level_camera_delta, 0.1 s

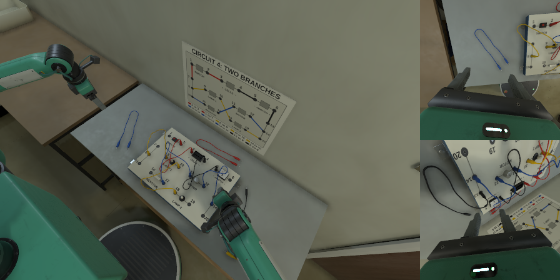R 103 746 227, -1 78 63, -68 -46 56, 45. L -430 643 588, 14 98 11, 61 0 -79, 90. Base. Camera 898, 5 84 53, 100 -6 0

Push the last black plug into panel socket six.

R506497503503525520500 L500500500500500500500 B500500500
